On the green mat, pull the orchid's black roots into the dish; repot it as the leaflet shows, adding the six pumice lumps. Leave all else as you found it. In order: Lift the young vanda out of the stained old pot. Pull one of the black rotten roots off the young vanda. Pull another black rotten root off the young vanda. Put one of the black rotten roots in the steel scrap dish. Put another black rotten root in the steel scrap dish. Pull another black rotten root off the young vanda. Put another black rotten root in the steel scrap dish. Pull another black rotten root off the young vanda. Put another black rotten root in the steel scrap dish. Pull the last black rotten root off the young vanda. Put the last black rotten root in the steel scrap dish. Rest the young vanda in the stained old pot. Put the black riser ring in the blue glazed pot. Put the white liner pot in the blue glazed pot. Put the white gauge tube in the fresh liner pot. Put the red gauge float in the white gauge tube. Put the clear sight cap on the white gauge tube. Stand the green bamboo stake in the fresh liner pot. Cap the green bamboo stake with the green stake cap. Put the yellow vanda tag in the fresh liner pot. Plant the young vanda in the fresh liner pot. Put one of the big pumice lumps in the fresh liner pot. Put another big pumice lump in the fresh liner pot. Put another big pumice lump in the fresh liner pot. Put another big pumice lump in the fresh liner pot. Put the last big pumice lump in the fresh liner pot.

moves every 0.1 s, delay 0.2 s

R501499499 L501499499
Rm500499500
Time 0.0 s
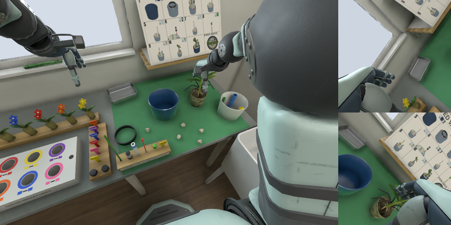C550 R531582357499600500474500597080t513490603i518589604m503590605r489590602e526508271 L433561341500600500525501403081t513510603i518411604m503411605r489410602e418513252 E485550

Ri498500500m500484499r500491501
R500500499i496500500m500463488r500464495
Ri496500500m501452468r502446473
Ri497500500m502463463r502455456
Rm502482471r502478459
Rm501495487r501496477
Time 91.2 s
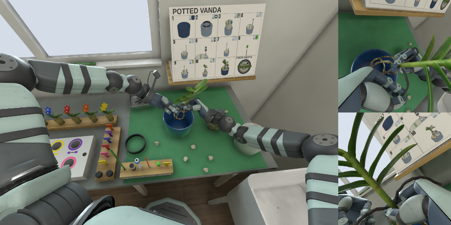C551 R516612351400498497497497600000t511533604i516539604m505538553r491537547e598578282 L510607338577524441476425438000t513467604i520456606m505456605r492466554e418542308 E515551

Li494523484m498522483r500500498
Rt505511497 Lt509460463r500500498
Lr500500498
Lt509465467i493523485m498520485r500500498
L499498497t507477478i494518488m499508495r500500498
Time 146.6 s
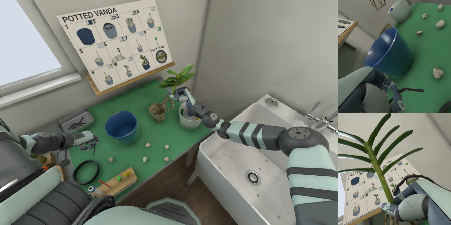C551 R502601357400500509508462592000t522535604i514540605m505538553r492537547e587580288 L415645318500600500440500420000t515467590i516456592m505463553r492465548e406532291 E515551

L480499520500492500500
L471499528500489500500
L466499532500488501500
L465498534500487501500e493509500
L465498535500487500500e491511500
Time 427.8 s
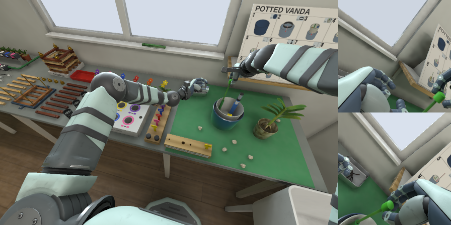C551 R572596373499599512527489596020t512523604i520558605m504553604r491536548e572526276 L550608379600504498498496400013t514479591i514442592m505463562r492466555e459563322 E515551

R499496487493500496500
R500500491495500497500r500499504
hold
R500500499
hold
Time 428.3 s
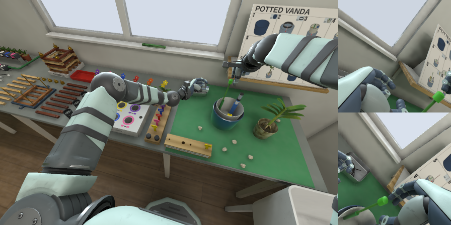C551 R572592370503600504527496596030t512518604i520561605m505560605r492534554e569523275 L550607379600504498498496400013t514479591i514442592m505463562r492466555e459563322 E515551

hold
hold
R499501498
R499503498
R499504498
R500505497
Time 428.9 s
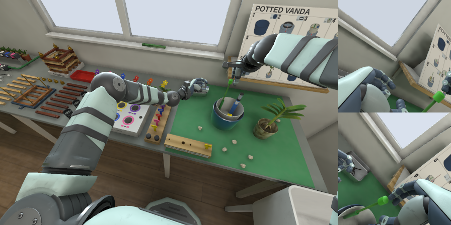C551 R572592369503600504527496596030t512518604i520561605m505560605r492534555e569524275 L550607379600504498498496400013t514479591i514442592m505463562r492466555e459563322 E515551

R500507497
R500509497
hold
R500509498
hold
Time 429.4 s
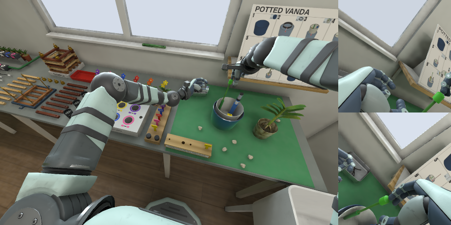C551 R572593370503600506527494596030t512518604i520561605m505560605r492534555e570524275 L550607379600504498498496400013t514479591i514442592m505463562r492466555e460563323 E515551

hold
hold
R501511495497499499500i501499501
R502513494496500499500
R501513495496500500500
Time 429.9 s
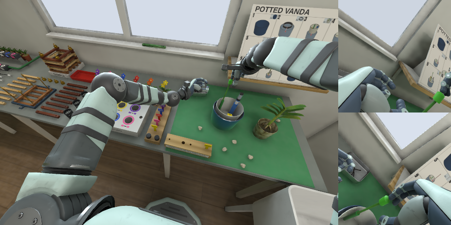C551 R572593370503600506527493596030t512518604i520562605m505560605r492534555e570524275 L550608379600504498498496400013t514479591i514442592m505463562r492466555e460563323 E515551

hold
Ri499496500
hold
Ri499500500
hold
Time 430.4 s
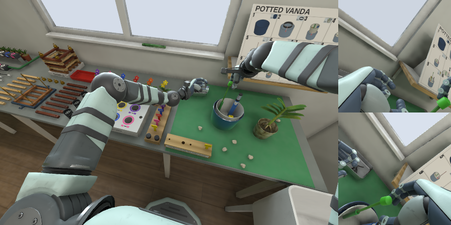C551 R572597368503600503527497596029t512518604i520560606m505560605r492534555e570524275 L550608379600504498498496400013t514479591i514442592m505463562r492466555e459563322 E515551

R499497497
R500498497
R500499498
hold
hold
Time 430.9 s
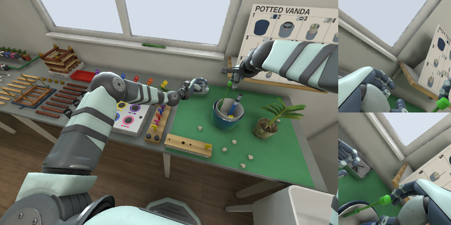C551 R572596368504600502527497596030t512518604i520560606m505560605r492534555e570524275 L550607379600504498498496400013t514479591i514442592m505463562r492466555e459563322 E515551

hold
R499493501501500500500
R499487503
R499486502
R499489499
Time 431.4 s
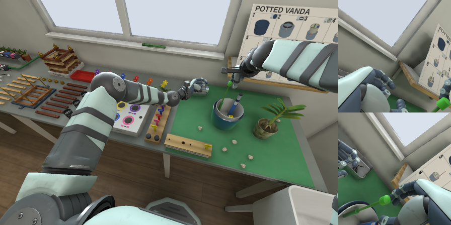C551 R572594368504600503527496596030t512518604i520560606m505560605r492534555e569523274 L550607379600504498498496400013t514479591i514442592m505463562r492466555e459563322 E515551

R499493498
hold
hold
hold
hold
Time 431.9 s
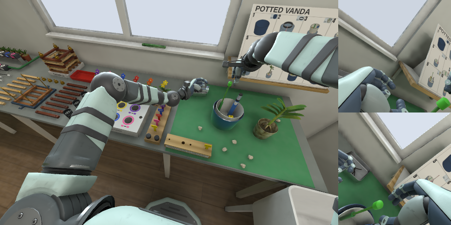C551 R571591369504600503527496596030t512518604i520560606m505560605r492534555e568523274 L550607379600504498498496400013t514479591i514442592m505463562r492466555e459563322 E515551

R500500499
R501501500
R501502500
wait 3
R496500499505500497500
R492502500508500493500
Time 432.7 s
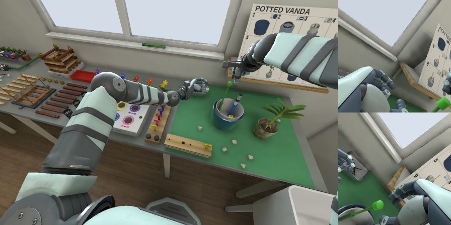C551 R572591369504600503527496596030t512518604i520560606m505560605r492534555e569523274 L550608379600504498498496400013t514479591i514442592m505463562r492466555e459563322 E515551

R493506501507500494500
R496509501505500496500
R499513501
R502514501
R502508500
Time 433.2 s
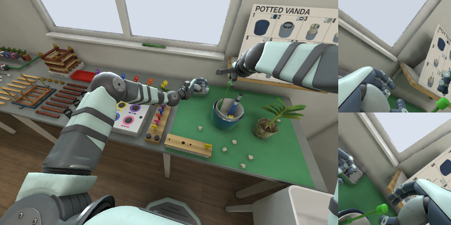C551 R570595371512598513526484595030t512518604i520560606m505560605r492534555e566523275 L550607379600504498498496400013t514479591i514442592m505463562r492466555e459563322 E515551

hold
hold
hold
hold
R500500499
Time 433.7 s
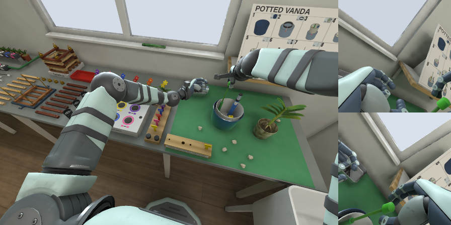C551 R570598371512598513526484595030t512518604i520560606m505560605r492534555e566524276 L550607379600504498498496400013t514479591i514442592m505463562r492466555e459563322 E515551

Rt500502501i500494500m500496500
Rt500504501i500493500m500495500
Rt500504500i500493499m500495500
Rt500506500i500492500m500494500
Rt500506500i500493500m500495500
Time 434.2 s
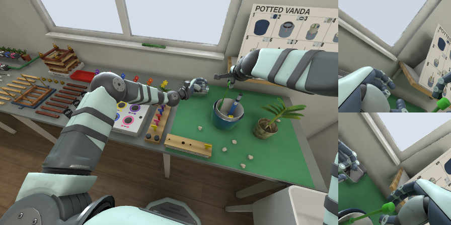C551 R570598371512598513526484595022t513521605i520554606m505556605r492534555e566524276 L550607379600504498498496400013t514479591i514442592m505463562r492466555e459563322 E515551

Ri500494500m500494500
Rt500505500i500493499m500494500
Rt500500499i500498499m500494499
Rm500494499
Rm500494499
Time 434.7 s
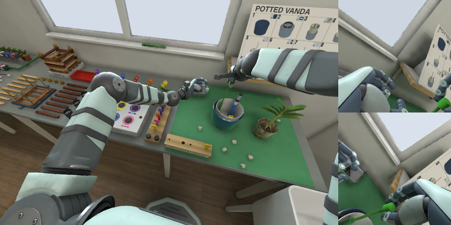C551 R570598371512598513526484595010t512525605i520548606m505548606r492534555e566524276 L550607379600504498498496400013t514479591i514442592m505463562r492466555e459563322 E515551

Rt501508499i499496499m500499500
Rt501513497i499493498m500499498r500500498
Rt501515496
Rt501512497i498492498m499497498r500500497
R500499499499500501500i498491497
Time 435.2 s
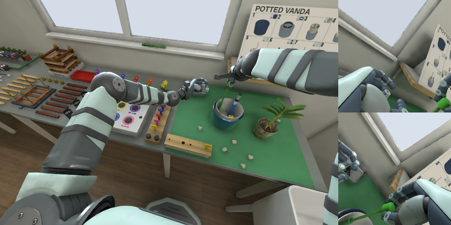C551 R570598371512598513526484595007t511527604i521548606m506546604r492534554e566524276 L550607379600504498498496400013t514479591i514442592m505463562r492466555e459563322 E515551

R500500499496500503500t503510498r500500498
R501501500494500505500t503510497i498490496m500497499r500500498
R501501500494500506500r500500498
R501501499494500506500t504511496r500500498
R500501499494500505500r500500498
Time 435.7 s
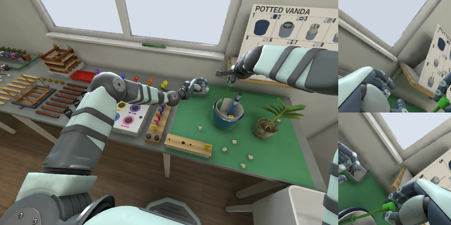C551 R570598371505600506527493596006t511527604i521547606m505544604r492534551e568526277 L550607379600504498498496400013t514479591i514442592m505463562r492466555e459563322 E515551

R500501499494500505500t504513496i497490496r500501498
R500501500494500506500t504514496i497489496m500498499
R501501499495500504500r500501499
R501501499498500502500r500501499
hold
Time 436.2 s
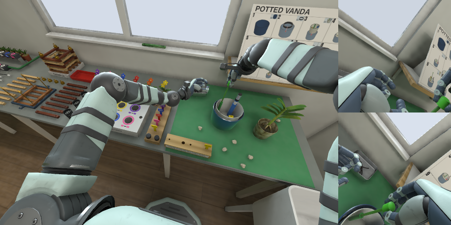C551 R570598371496600495527506596005t511528604i521547606m505544604r492535548e569529279 L550608379600504498498496400013t514479591i514442592m505463562r492466555e459563322 E515551

hold
Rt504510497i497491497r500501499
Rt501503499i499497499m500499500r499500500
Rt500499500i500501500m500501500r500499500
Rr500499501
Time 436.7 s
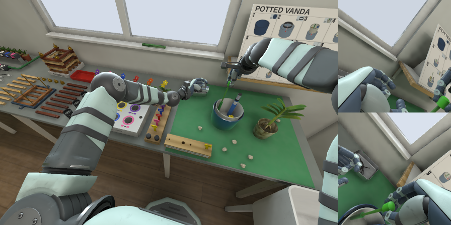C551 R570598371495600495527506596005t511527604i521548606m505544604r491536547e569529279 L550607379600504498498496400013t514479591i514442592m505463562r492466555e459563322 E515551

R500501498i500501500m500502500
Rt500499500i500501500m500502500
Rt500497499i500503499m500504500
Rt501493500i500508499m500509501r500500502
Rt501490500i499511499m500513501r500499504
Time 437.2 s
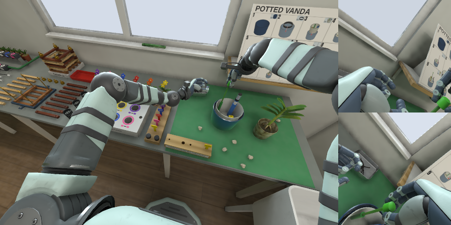C551 R570599371495600495527506596010t511525604i522550606m505546604r491535548e569529279 L550607379600504498498496400013t514479591i514442592m505463562r492466555e459563322 E515551

Rt501492501m500512501r500499505
Rt501496501i499505500r500499505
Rt501500500
R499498499t501502500i499500500r500500502
R499490498r500500501
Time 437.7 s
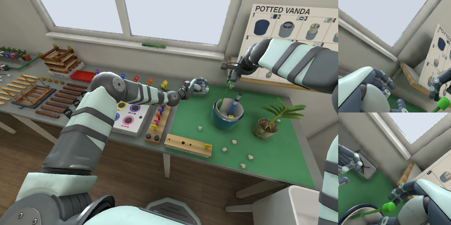C551 R570599371495600495527506596031t512516605i521561605m505560605r492534554e569529279 L550607379600504498498496400013t514479591i514442592m505463562r492466555e459563322 E515551

R500482497r500500501
R501482496502500498500
R502487495504500496500
R503494494505500494500
R504499494505500494500
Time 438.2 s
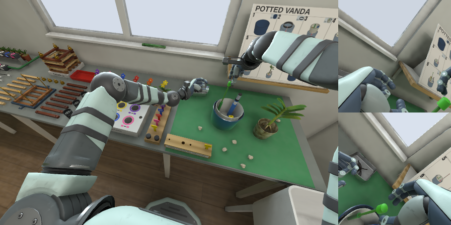C551 R570592370498600498527502596030t512518605i520561605m505560605r492534555e568525276 L550607379600504498498496400013t514479591i514442592m505463562r492466555e459563322 E515551

R503500496
R501500497501500499500
hold
hold
R495501491503500498500e504497497
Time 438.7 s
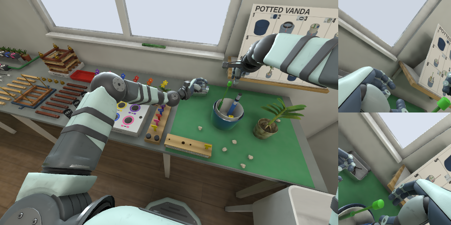C551 R572592369504600503527496596030t512518605i520561605m505560605r492534555e568523274 L550608379600504498498496400013t514479591i514442592m505463562r492466555e459563322 E515551

R492503484505499496500
R495504487504499497500
R498505494
R500507498
R500509498
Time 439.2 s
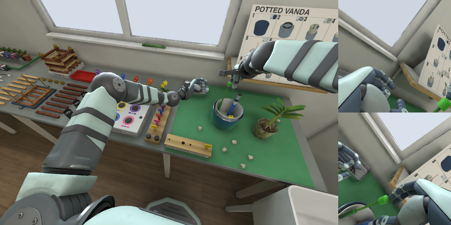C551 R570593365508599509526490596030t512518605i520562605m505560605r492534555e570520272 L550608379600504498498496400013t514479591i514442592m505463562r492466555e459563323 E515551

hold
R500505497i500497500
Ri500496500
hold
Ri500495500
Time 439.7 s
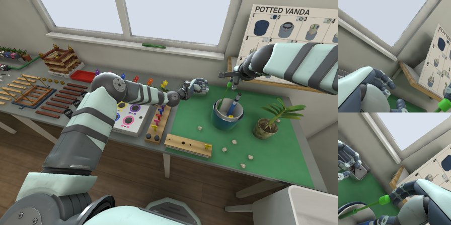C551 R570595365507599509526489596031t512518605i520563605m505560605r492534555e570521272 L550608379600504498498496400013t514479591i514442592m505463562r492466555e459563322 E515551

R500508497i500495500
R500512495i500495500
R500514494497500500500i500495500
Ri500494500
Ri499493500
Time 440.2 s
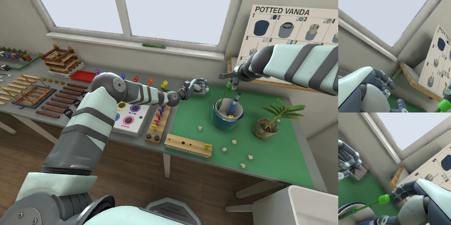C551 R570595365507599510526488596031t512518605i520563605m505560605r492534555e571521272 L550608379600504498498496400013t514479591i514442592m505463562r492466555e460563323 E515551

hold
Ri499491499
Ri500501500
R499501497i500504500
R499503495
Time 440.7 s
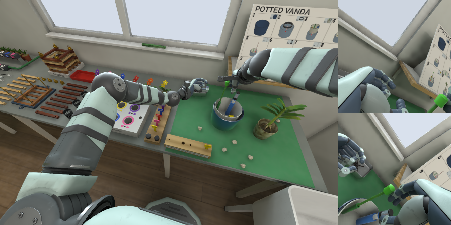C551 R570599364507599507526491596027t512518605i519556605m505560605r492534555e570522272 L550608379600504498498496400013t514479591i514442592m505463562r492466555e459563322 E515551

R499503497
R500501499
hold
hold
hold
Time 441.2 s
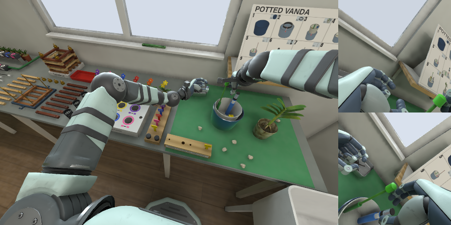C551 R570600363507599507526491596030t512518605i519560605m505560605r492534555e571522272 L550608379600504498498496400013t514479591i514442592m505463562r492466555e459563322 E515551

R499488502500499500500
R499478505501499500500
R499479504
R500486500
R500493499
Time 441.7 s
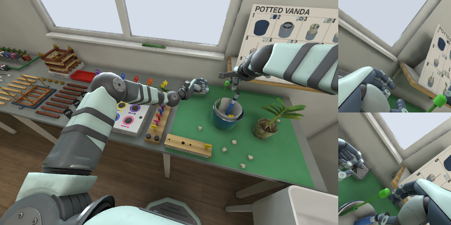C551 R570593365507599508525490596030t512518605i519560605m505560605r492534555e570520271 L550608379600504498498496400013t514479591i514442592m505463562r492466555e459563322 E515551

hold
hold
R496500509497500503500
R493500518494500506500
R494504517494500505500
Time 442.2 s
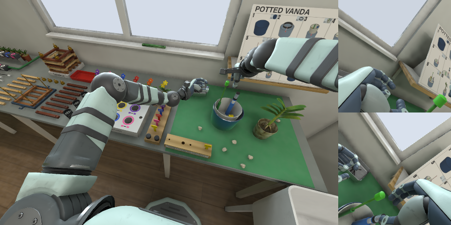C551 R569592367506600506525493596030t512518605i519560605m505560605r492534555e569521273 L550608379600504498498496400013t514479591i514442592m505463562r492466555e459563322 E515551

R496509510496500503500
R498512503
R500512499
R500508498
hold
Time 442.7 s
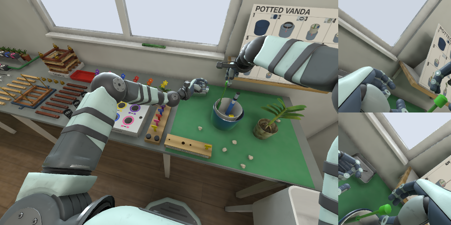C551 R567597372500600500525500597030t512518605i519560605m505560605r492534555e567528279 L550608379600504498498496400013t514479591i514442592m505463562r492466555e459563322 E515551

hold
hold
R500499498t500502500i500498500m500499500
Rt500506500i500495500m500496500
hold
Rt500505500i500495500m500496500
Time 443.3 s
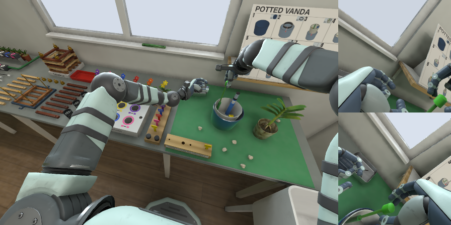C551 R567598372500600500525500597026t513520605i519559605m505559605r492534555e567528279 L550608379600504498498496400013t514479591i514442592m505463562r492466555e459563322 E515551

Rt500504500i500495500m500496500
Rt500504500i500495500m500496500
Rt500504500i500495500m500496500
Rt500505500i500494500m500495500
Rt500500499i500499500
